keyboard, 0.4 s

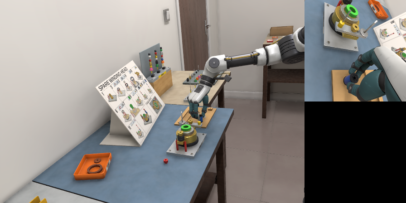R 148 522 1071, -1 100 0, -84 -1 -54, 14, tips 15 33 124, 24 62 125, 6 61 125, -10 41 58, -21 40 53. Base. Camera 567, -5 37 93, 99 13 0

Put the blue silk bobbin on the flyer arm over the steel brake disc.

> a24 r55 s26 x14 ring -1 1 -1 little 0 1 -2
